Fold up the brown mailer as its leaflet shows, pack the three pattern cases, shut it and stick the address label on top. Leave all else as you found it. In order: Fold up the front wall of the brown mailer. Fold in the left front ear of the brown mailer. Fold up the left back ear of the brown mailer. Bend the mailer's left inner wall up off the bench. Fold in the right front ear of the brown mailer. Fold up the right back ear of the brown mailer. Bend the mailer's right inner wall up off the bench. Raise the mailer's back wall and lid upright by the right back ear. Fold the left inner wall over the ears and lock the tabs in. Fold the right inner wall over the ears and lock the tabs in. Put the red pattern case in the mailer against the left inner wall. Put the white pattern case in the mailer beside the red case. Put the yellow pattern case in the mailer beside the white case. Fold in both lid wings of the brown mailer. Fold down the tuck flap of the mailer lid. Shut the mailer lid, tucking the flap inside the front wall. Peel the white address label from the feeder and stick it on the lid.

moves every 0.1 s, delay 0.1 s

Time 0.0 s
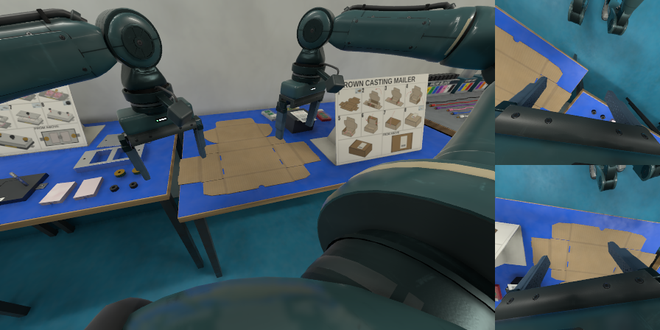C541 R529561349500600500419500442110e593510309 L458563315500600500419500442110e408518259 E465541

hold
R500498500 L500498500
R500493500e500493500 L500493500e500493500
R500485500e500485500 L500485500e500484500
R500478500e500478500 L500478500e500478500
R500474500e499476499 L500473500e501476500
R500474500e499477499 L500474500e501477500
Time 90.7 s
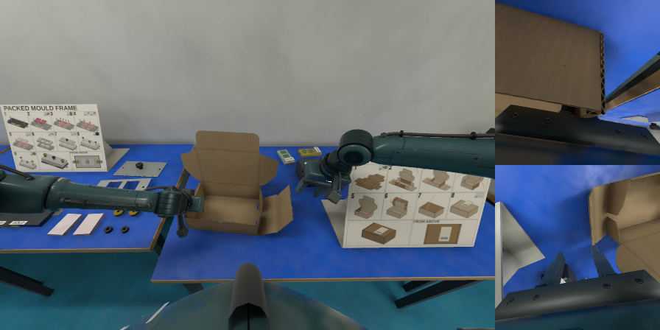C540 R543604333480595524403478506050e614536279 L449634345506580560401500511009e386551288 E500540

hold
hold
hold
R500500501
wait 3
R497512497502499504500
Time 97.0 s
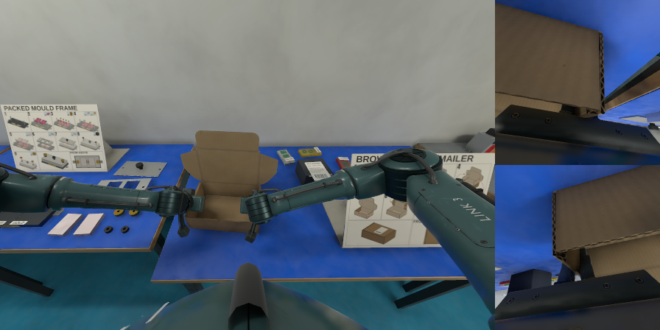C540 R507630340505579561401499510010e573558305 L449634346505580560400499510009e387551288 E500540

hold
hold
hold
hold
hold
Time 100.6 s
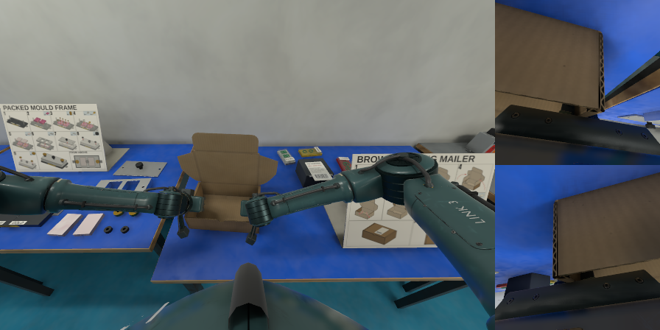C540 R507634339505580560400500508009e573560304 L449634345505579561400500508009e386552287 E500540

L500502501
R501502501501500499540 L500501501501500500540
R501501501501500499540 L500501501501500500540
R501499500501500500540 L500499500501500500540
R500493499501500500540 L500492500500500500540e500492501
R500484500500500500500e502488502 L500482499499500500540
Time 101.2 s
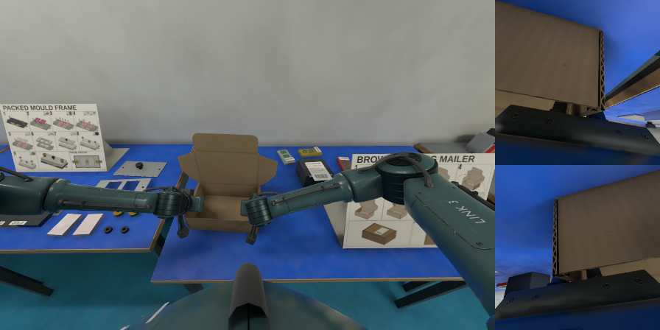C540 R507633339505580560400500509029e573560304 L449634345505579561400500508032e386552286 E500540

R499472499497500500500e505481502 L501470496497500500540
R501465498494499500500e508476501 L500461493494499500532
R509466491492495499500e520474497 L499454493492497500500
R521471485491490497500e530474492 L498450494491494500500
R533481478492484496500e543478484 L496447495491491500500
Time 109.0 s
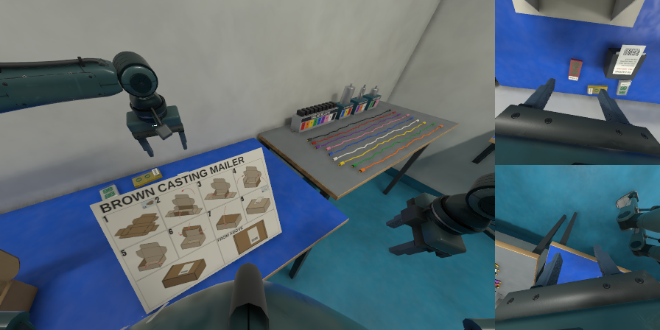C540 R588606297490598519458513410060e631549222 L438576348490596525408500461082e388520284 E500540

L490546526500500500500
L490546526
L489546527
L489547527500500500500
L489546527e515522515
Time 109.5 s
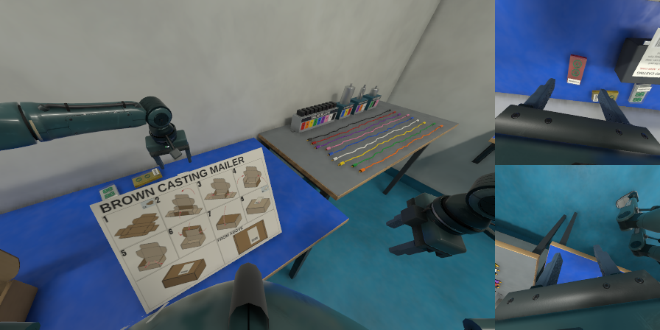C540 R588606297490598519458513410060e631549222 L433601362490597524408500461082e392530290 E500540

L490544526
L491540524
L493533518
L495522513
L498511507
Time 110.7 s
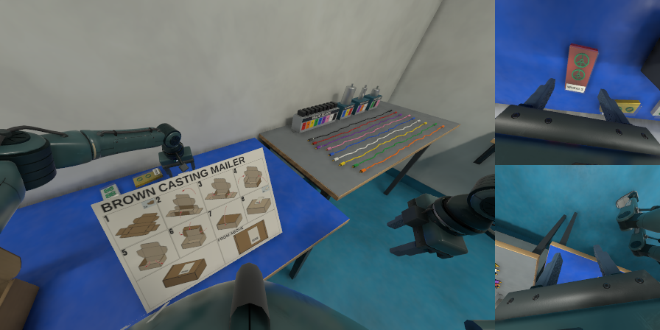C540 R589606296490598519457513411060e631549220 L430623376490597524407500462082e402545300 E501540

E611500
E630500
E634500
E623500
E596500
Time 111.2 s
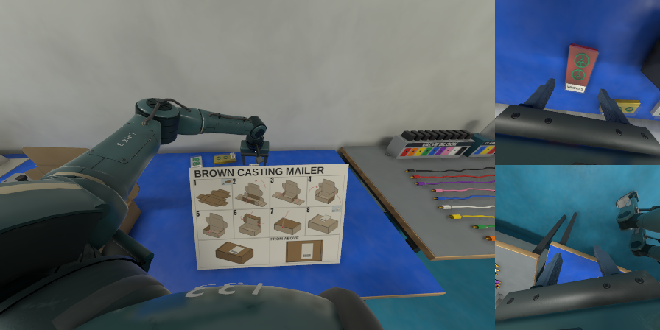C540 R612606238502598521417513446060e609549152 L517623389504596526401500515082e454545338 E532540

E560500
hold
hold
hold
hold
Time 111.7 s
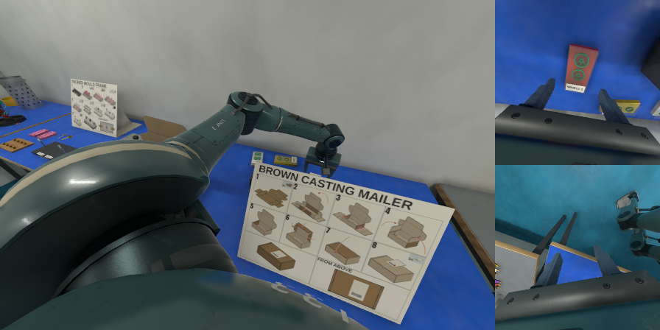C540 R610606199509598520404513476060e578549118 L570623373512596523412500547082e494545346 E551540

hold
hold
L500509500500499500500
L500518500500498500500
L500524499
L501523500500498500500
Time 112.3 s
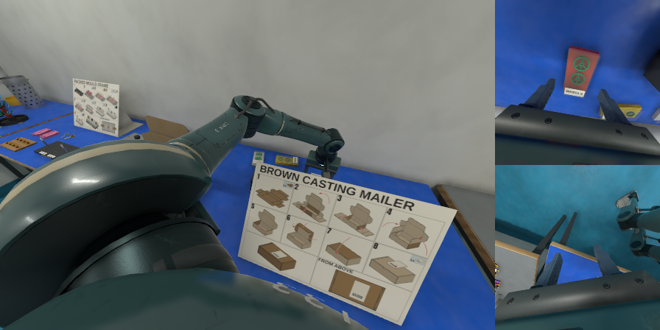C540 R610606199509598520404513477060e578549118 L571628373512597523411500546082e495547345 E552540

L501521499e508509496
L500518500
L500511500500499500500
hold
hold
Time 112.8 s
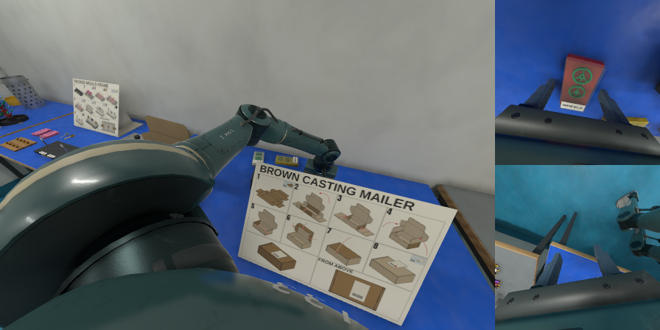C540 R610606199509598520404513477060e578549118 L571636373511597523410500544082e498552343 E552540

hold
L500500500500500500471
hold
hold
hold
hold
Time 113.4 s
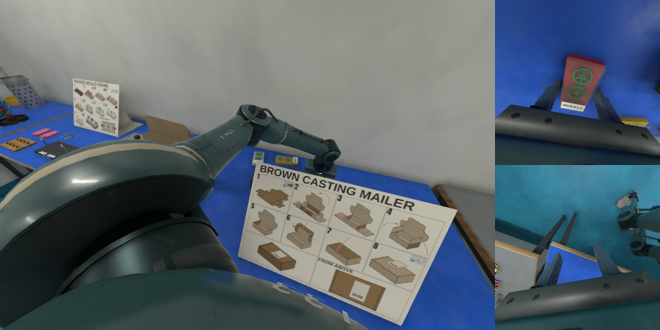C540 R610606199509598520404513477060e578549118 L571636373511597523410500544059e498552343 E552540

hold
L500494500
L500482500500500500495
L498469500
L494460500
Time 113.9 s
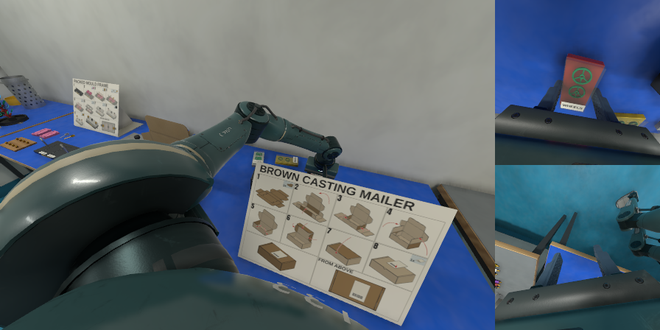C540 R610606198509598520404513477060e577549118 L571632372511597523410500544056e497550344 E552540

L487455500e479472508
L480451501e472470509
L474450500e467471508
L472450500
L470451499
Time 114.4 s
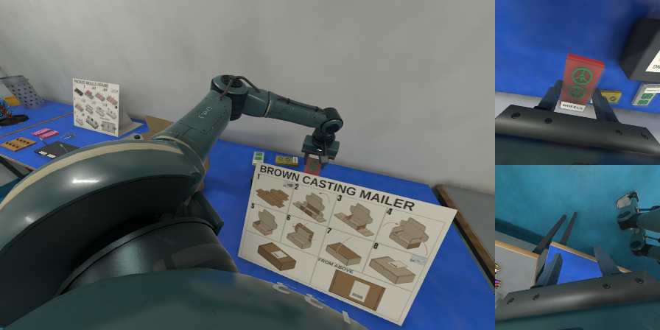C540 R610606199509598520404513477060e578549118 L562607373512596524410500544056e485536348 E552540

L469451499
L466455498
L462458497e460486499
L458463495e456489497
L454467493
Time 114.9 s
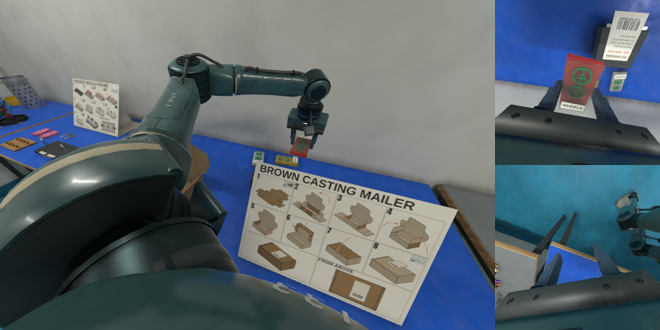C540 R610606199509598520404513477060e577549118 L544583371512596523410500544056e465528349 E552540

L451472491
L449475490
L448478490
L447478490
L447479490
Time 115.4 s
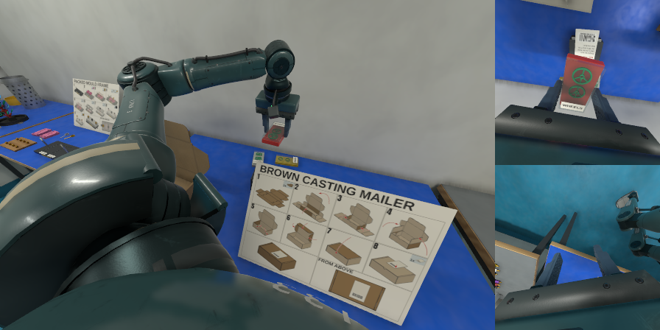C540 R610606199509598520404513477060e578549118 L518570367512597523410500544056e440530346 E552540

L447479489
L447480490
L446482492
L450488494
L459493496
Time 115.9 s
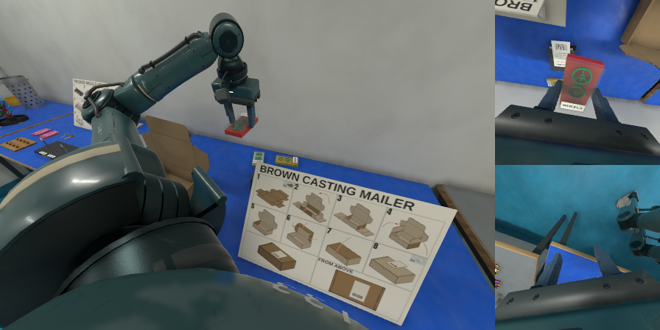C540 R610606199509598520404513477060e578549118 L490559362512597523410501544056e420541337 E552540

L466496498
L468497499e483514485
L460499500e477510477
L450502501e470508467
L444504502e467506459
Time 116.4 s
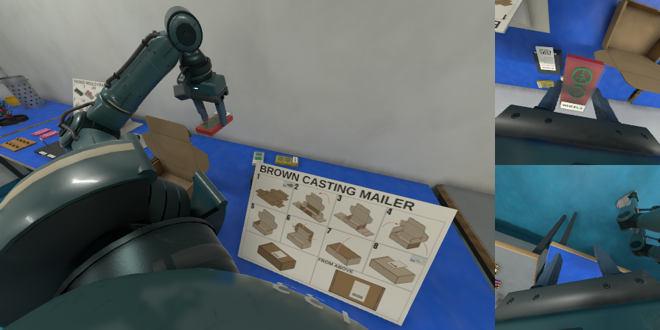C540 R610606199509598520404513477060e577549118 L470558361512597523410501544056e410550327 E552540

L443506502e468504455
L443506502e471497453
L443506502e474492451
L443506503e479484452
L443507503500501501500e482478452
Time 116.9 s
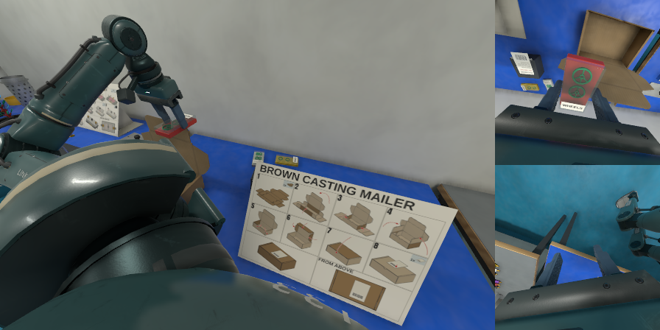C540 R610606199509598520404513477060e578549118 L441561362512597523410501544056e394550304 E552540

L444509503e488480458
L446514504e492492468
Re500498500 L451524505e496506478
L458535506
L469544507
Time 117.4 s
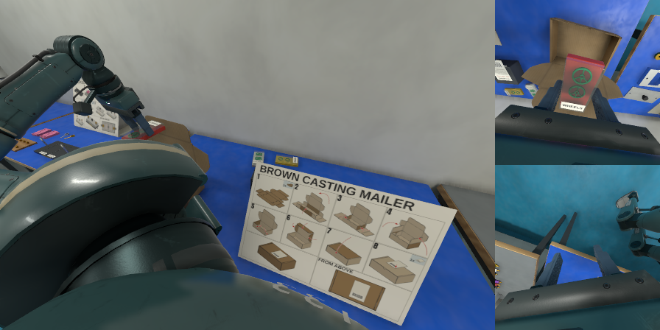C540 R610606199509598520404513477060e578549118 L413570364512597523411501545056e389545285 E552540

L478551508
L486554508
L491555508
L492554508e502518499
L493552507e503520502
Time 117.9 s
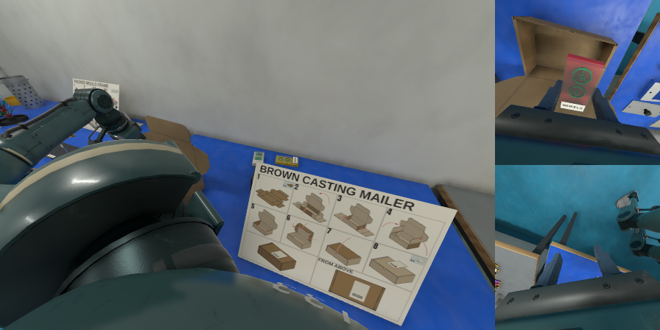C540 R610606199509598520404513477060e578549118 L403597368512597523411500545056e389552281 E552540

L494542506
L496530505
L498516502
L499506500
hold
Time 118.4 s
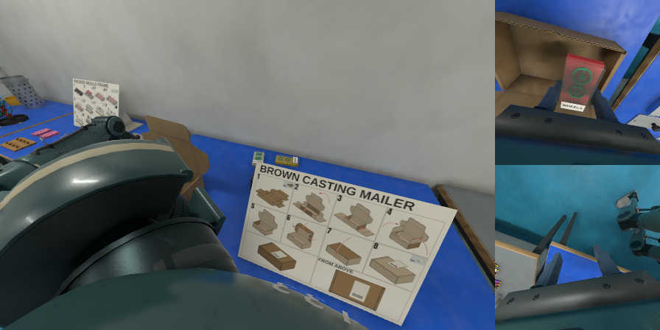C540 R610606199509598520404513477060e578549118 L401614371511597523411500545056e390559283 E552540

hold
L501511502
L502523503
L502531502
L501531501e504515501
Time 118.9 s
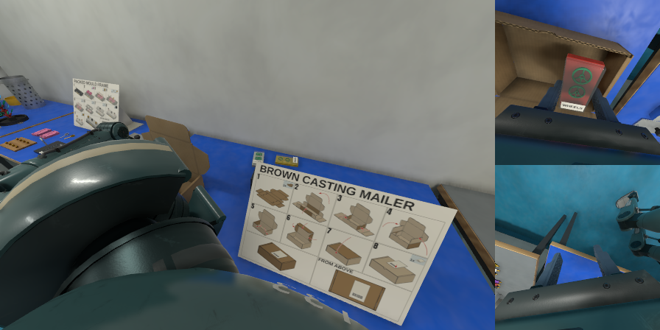C540 R610606199509598520404513477060e578549118 L401620371511597523411500545056e390560283 E552540

L500530500e504514501
L500528500
L500523500
L500517500
L500509500
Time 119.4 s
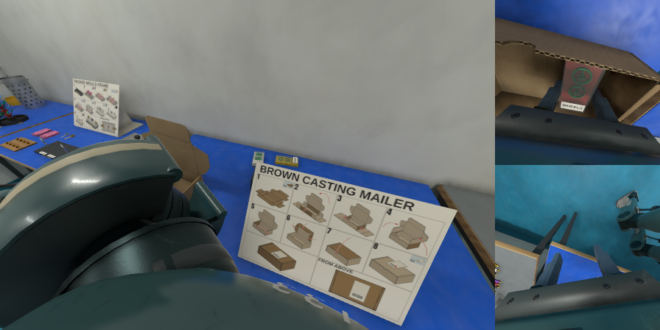C540 R610606199509598520404513477060e578549118 L401635371511597523411500545056e392566285 E552540

hold
hold
L500500500500500500510
L500500500500500500505
hold
hold
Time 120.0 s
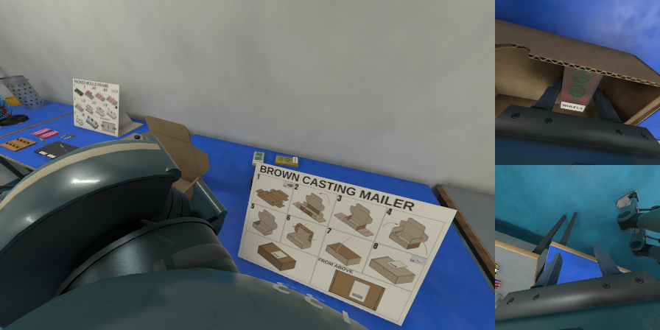C540 R610606199509598520404513477060e578549118 L401636371511597523411500545061e392567285 E552540

L500495500
L500485500
L500472500
L500461500
L504457498e496488494
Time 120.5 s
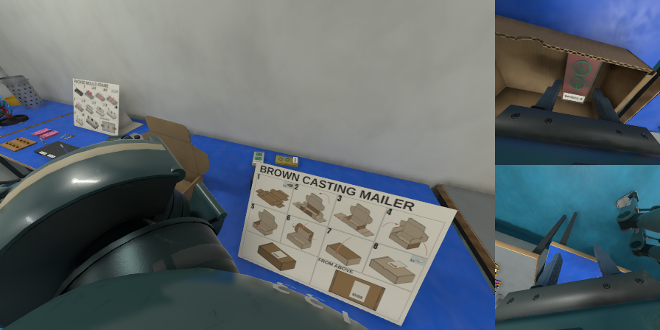C540 R610606199509598520404513477060e578549118 L401628371511597523411500545061e391564284 E552540

L513459494500499500500
L526469489500498500500
L540483484500497500500
L548493480500497500500e499499491
L551497479500497499500e500502495
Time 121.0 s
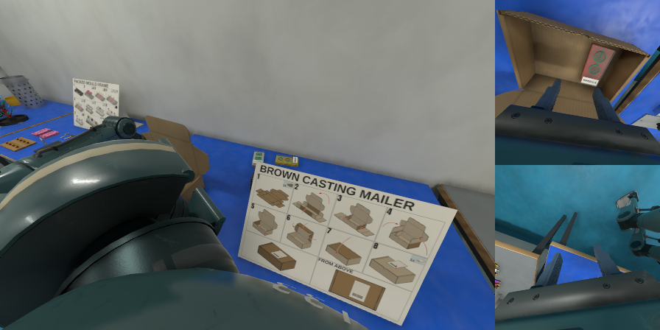C540 R610606199509598520404513477060e578549118 L414612366510597523409500542061e389558281 E552540

L551496480500497499500e500500500
L552495480500497500500e501500507
L552493481500497500500e502501513
L552491483500497499500e502499519
L552489485500497499500e504498528
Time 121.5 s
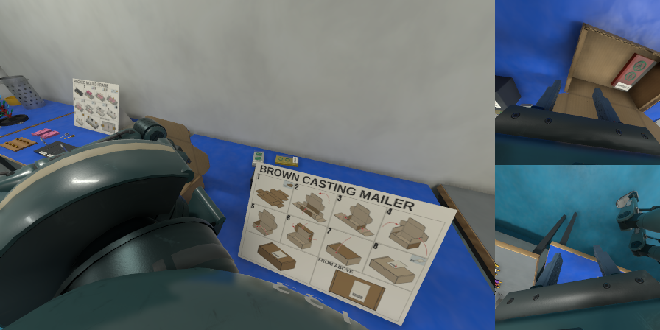C540 R610606199509598520404513477060e578549118 L441609356509597524407499537061e390559282 E552540

L552488486499497499500e507498536
L552486489499497499500e512497545
L553486495500497500500e516493554
L552488505500497500500e526489562
L549490517500496499500e532485561
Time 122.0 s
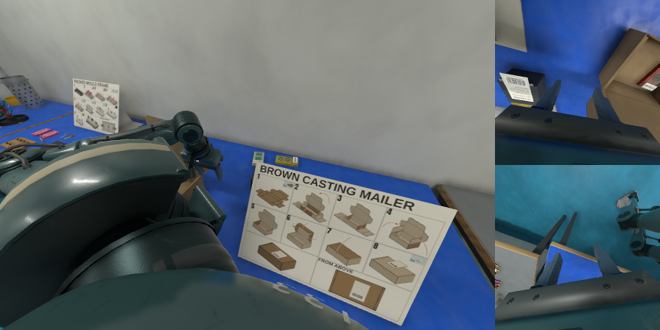C540 R610606199509598520404513477060e578549118 L469602350508597525405499532061e394556302 E552540

L544494529500496499500e535483555
L537498539500497499500e535483546
L532500545500497499500
L529501548500497500500
L528502548500497500500
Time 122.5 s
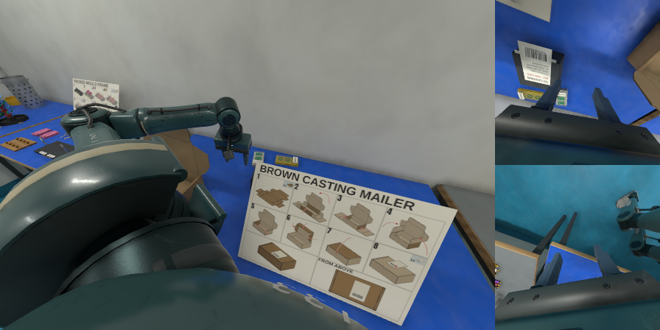C540 R610606199509598520404513477060e578549118 L489600368507597525403500525061e412548329 E552540

L527504549500497500500
L526507549500497499500
L524513548501497499500e539489520
L522520546501497500500
L519526545501497500500
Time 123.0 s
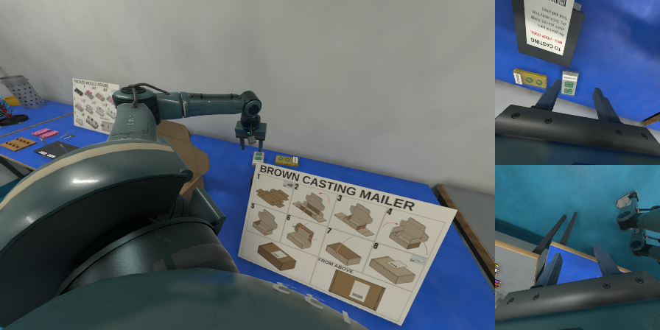C540 R610606199509598520404513477060e578549118 L503605393505597525402500520061e432541344 E552540

L516533541500497500500
L514536538
L511532531501498499500
L507524524501498499500
L503515515
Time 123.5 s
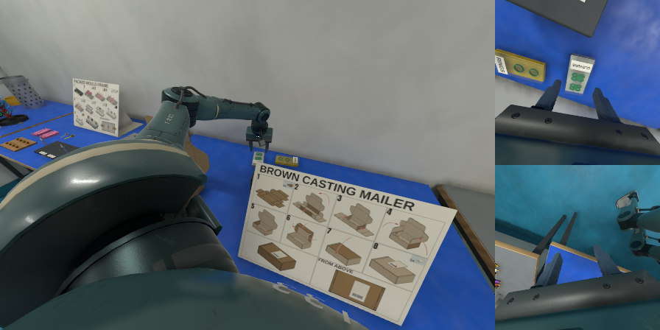C540 R610606198509598520404513477060e577549118 L511620412504597525401500515061e454543350 E552540

L501507507
hold
hold
L500509502500500500521
L500518504
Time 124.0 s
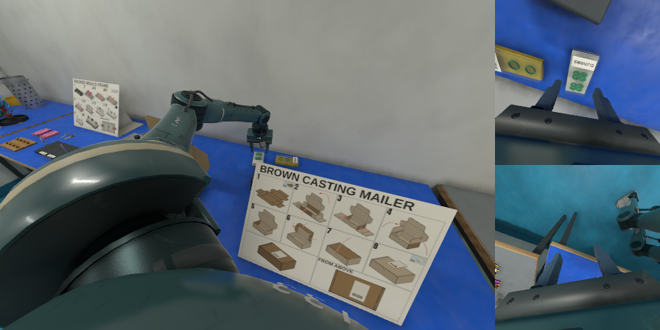C540 R610606199509598520404513477060e578549118 L512623415504597526401501514061e458546351 E552540

L500523504
L499523504
L499522504e512510500
L500519504e513507500
L500511502e507505500
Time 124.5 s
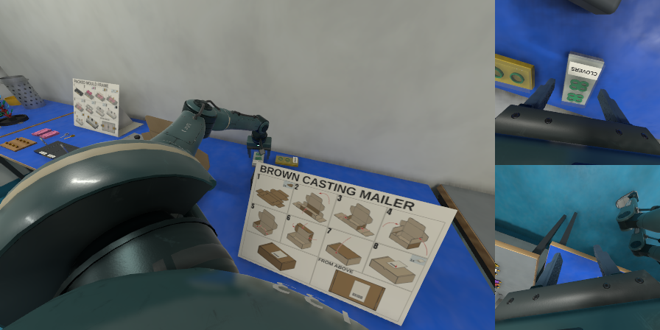C540 R610606199509598520404513477060e578549118 L512635417504597525401500514082e464551351 E552540

L500504500
hold
hold
L500500500500500500471
hold
hold
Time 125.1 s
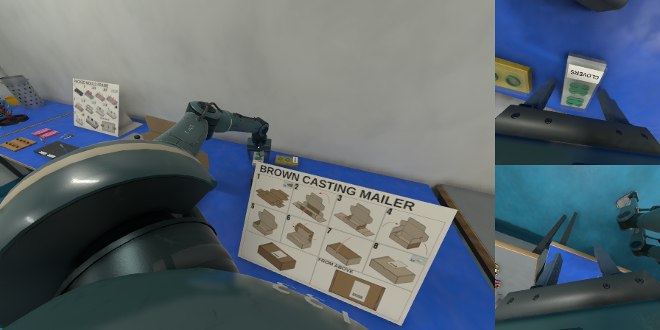C540 R610606199509598520404513477060e578549118 L512636417504597526401501514081e465552351 E552540

hold
hold
hold
L500498500
L500488500500500500495
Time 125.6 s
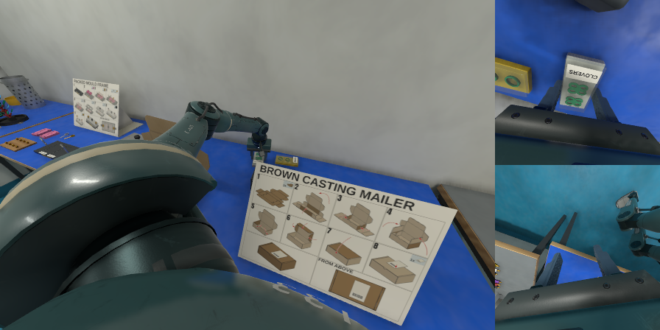C540 R610606199509598520404513477060e578549118 L512636417504597525401500514056e465552351 E552540

L500475500
L499464496
L498459491
L497455483500502500500
L495452476500503500500e467478495
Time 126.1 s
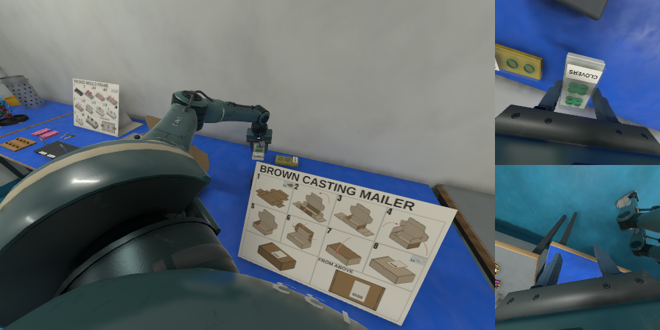C540 R610606199509598520404513477060e578549118 L511621415504597526401500515056e459546351 E552540

L494451472500503500500e468480494
L493452471500502501500
L493453471499503501500
L492453470499503500500
L488456467499503500500
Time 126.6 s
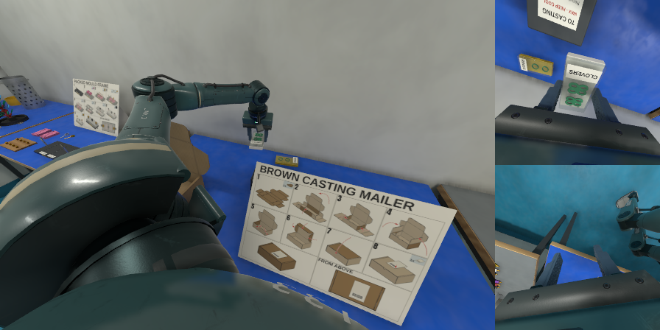C540 R610606199509598520404513477060e578549118 L508596400505597526402500520056e442537347 E552540

L483461464500503500500
L477469461500503500500
L472476459499503501500
L467483458499503501500
L464489458499503500500
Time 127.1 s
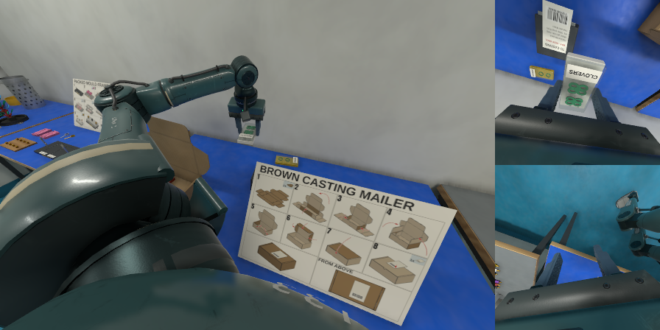C540 R610606199509598520404513477060e578549118 L497579381507596526403500525056e426540340 E552540

L462493458499503500500e467525473
L462494458499503501500e471528473
L462495458499503501500e474527471
L461496459499503501500e472524466
L457501463499503500500e469518456
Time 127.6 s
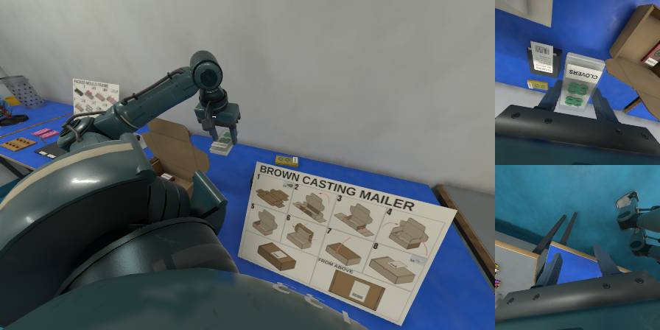C540 R610606198509598520404513477060e578549118 L477574359508596525405500530056e409553326 E552540

L454506468499503501500e467511447
L452515479499504501500e466503436
L451522490499504501500e470497431
L452527501499503500500e479500437
L454530508500503500500e489507449
